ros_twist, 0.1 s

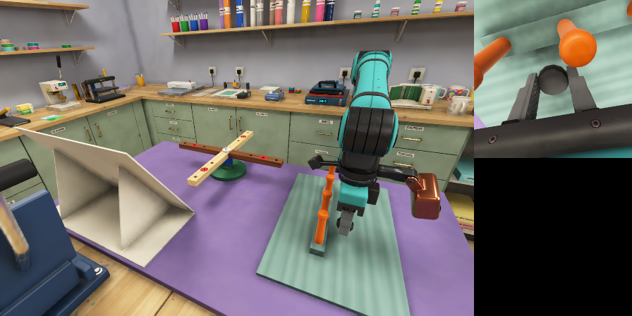R 836 92 56, 0 0 -100, -99 -12 0, 34. Camera 1284 119 440, -72 -51 -47, -56 83 -5

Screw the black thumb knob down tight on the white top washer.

twist: {linear: {x: 0.000, y: 0.000, z: 0.049}, angular: {x: 0.00, y: 0.00, z: 0.00}}
gripper: {position: 0.023}
